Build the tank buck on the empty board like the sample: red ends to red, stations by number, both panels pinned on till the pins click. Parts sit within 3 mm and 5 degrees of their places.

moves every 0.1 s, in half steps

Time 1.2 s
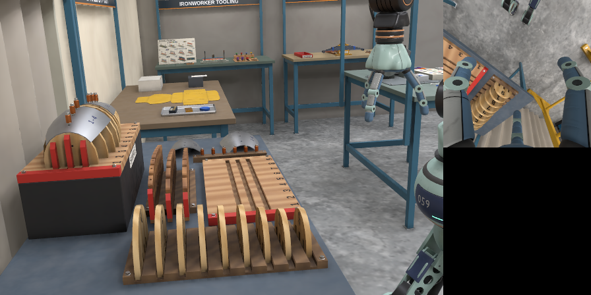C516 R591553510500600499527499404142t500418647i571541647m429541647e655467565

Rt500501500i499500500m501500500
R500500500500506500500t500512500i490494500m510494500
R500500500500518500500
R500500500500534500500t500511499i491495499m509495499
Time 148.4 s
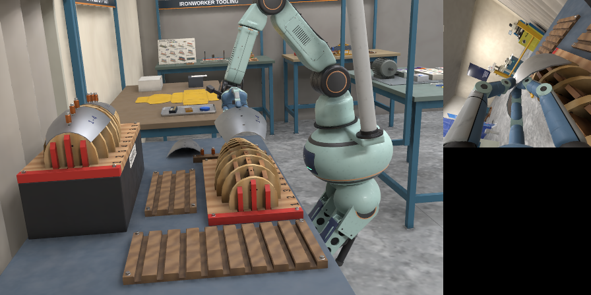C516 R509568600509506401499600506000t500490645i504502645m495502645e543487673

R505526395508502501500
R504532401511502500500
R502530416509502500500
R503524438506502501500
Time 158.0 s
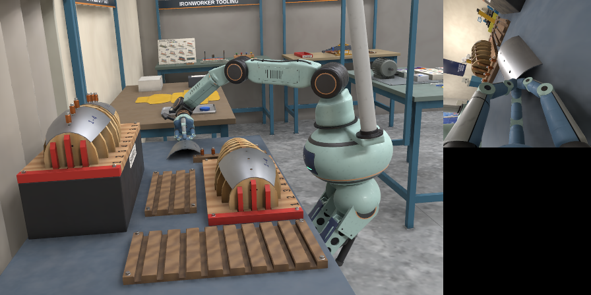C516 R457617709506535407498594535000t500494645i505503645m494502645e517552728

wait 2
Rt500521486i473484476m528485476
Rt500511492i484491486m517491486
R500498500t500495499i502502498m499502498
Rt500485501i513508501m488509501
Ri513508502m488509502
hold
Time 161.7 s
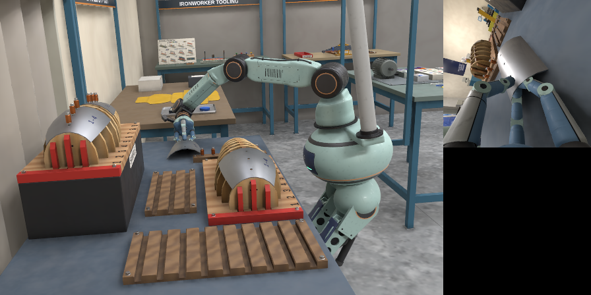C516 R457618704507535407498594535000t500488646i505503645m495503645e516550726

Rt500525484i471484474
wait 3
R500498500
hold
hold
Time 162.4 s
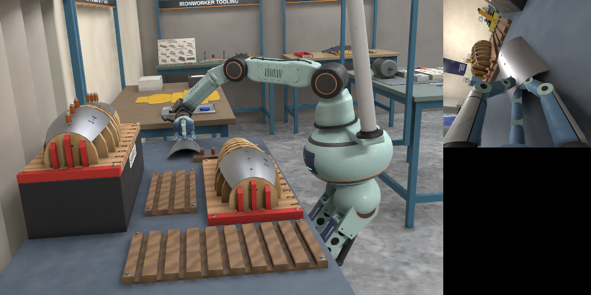C516 R457617703507534406498594534000t500489645i505503645m495503645e516550726

R499498502
hold
hold
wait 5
R500488500497500501500
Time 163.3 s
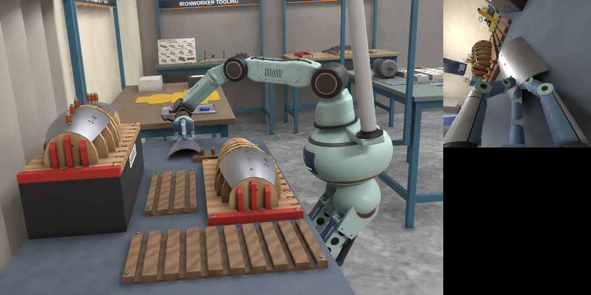C516 R457617704507534406498594534000t500489645i505503645m495503645e516550726

R500472500493500501500
R499446502487500499500i472484475
R503422499481500498500
R518404488476500500500
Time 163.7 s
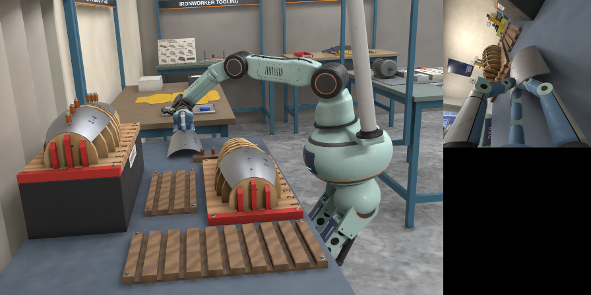C516 R457606704507525403498597525000t500489645i505502645m495502644e517546726

R542402475474500499500
R571424457481500498500
R592450445487500499500
R607464436492498499500
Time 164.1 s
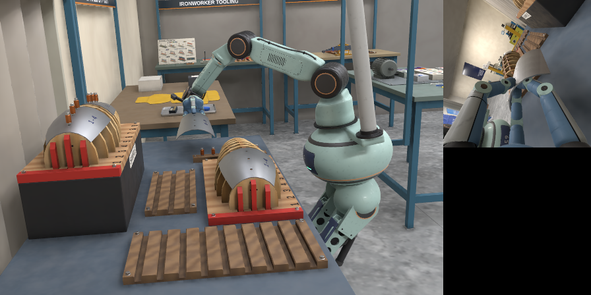C516 R471588695506511401499599511000t500489645i505502645m495502644e522524722

R607472436494498499500
R609472432494498499500
R601476429494498499500
R586482420
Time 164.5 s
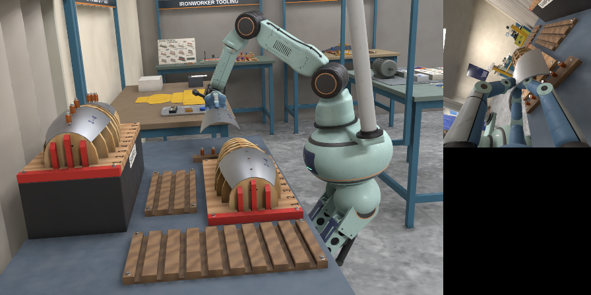C516 R494582681506507400499600507000t500489645i505502645m495502645e530506716

R570486411496498500500
R549494404
R528502401
R515506402
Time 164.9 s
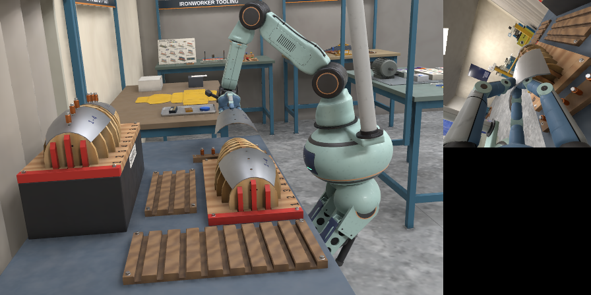C516 R506581660506505400499600505000t500489645i505502645m495502645e533498705

R510508404
R505508408
R504508417
R503506438
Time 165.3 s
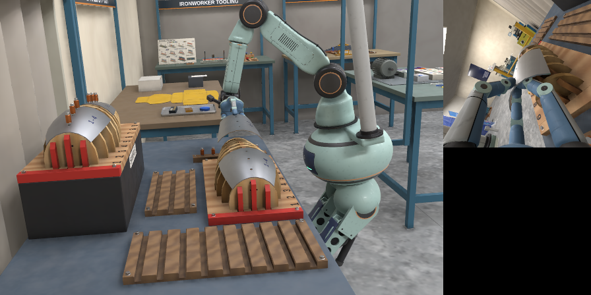C516 R507582640507505400499600505000t500489645i505502645m495502645e531497694

R502504461
R501504483
R501502494
hold
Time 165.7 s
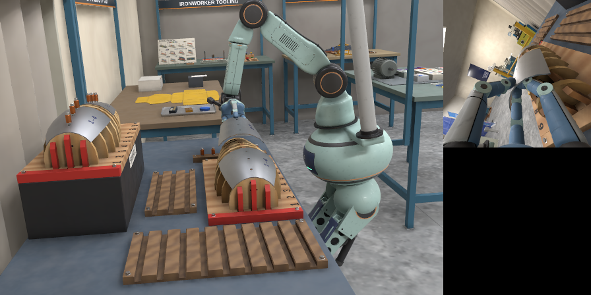C516 R508583635507505400499600505000t500489645i505502645m495502644e531497691

hold
hold
R498510504
R499522506499498502500
R499530506501498503500
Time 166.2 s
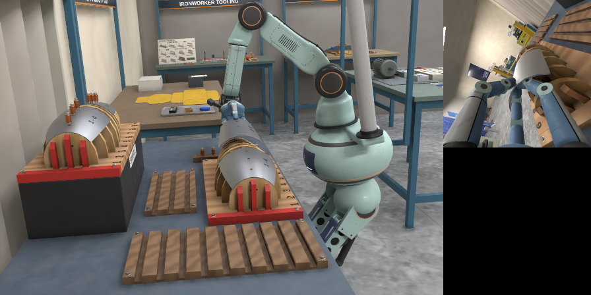C516 R508585636507505400499600505000t500489645i505502645m495502644e529499692

R498534505505500502500
R498534504510500502500
R500530500514500502500
R500526500517500501500
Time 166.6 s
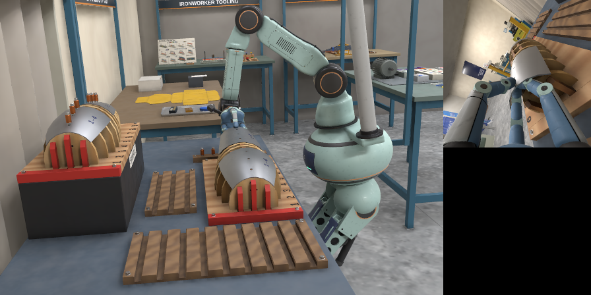C516 R507592636507512401497599512000t500490645i505502645m495501644e527502692

R500522500515500500500t500518490i478488483m522489483
R501516498513500499500t500506497i492496495m508496495
R500510496513502499500t500499500i501500500m499500500
R500510496513502499500t500497500i503501500m497501500
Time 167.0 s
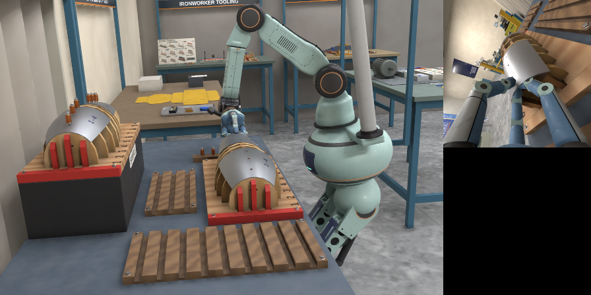C516 R507597636507522403497598522000t500488645i506503646m494503645e529500691

R502514496515500500500t500495500i504501500m496501500
R502518496517500501500t500492500i510507501m490507501
R500520500519500502500t500493500i512511502m488511503
R500516511526500501500t500494500i514513503m486513504
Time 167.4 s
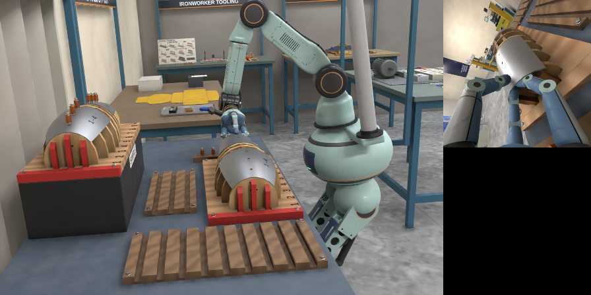C516 R507599636506532406496595532012t500478646i510497642m491497641e531496690

R500510520532500501500t500495500i515519505m485519506
R499498517539500502500t500499501i508510503m489515504
R501490513545500502500t500503500i500502501m499503501
R501486503551500503500t500505500i496497500m503497500
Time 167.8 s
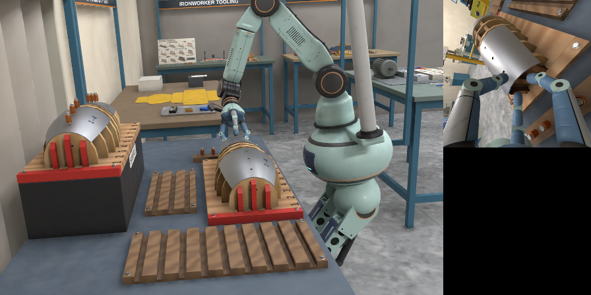C516 R507600640505558419495582558037t500475647i523515647m477516647e543486687

R501484494554500502500
R499484493545500502500m503497499
R498490495531500503500
R499496497517500501500
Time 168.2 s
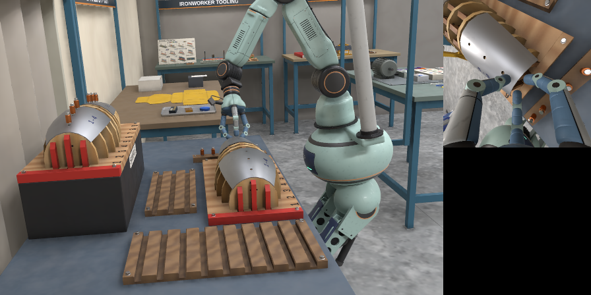C516 R507598640503581441494559581027t500479646i518511646m481511647e557477681

hold
hold
hold
hold
R501498494
